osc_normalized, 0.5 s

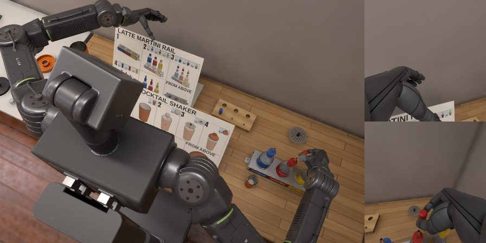R 381 -497 286, 31 44 -84, 82 -58 0, 3, tips 14 28 105, 13 51 106, 6 37 54, -8 36 48, -18 35 44. L 578 150 410, 1 -77 -64, -100 -1 0, 81, tips 13 10 103, 18 -89 104, 3 -90 105, -11 -90 102, -23 -88 86. Base. Camera -84 -248 1243, 38 17 -91, 41 -91 0

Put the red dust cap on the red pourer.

[0.001, 0.018, -0.101, -0.052, 0.010, 0.000, 0.99, 0.000, 0.000, 0.000, 0.000, 0.000, 0.000, 0.000, 0.000, 0.000, 0.000, 0.000, 0.000, 0.000, 0.000, 0.000, 0.000, 0.000, 0.000, 0.000, 0.000, 0.000, -1.00, 0.000, 0.000, 0.000, 0.000, 0.000, 0.000, 0.000, 0.000, 0.000, 0.000, 0.000, 0.000, 0.000, 0.000, 0.000, 0.000, 0.000, 0.000]
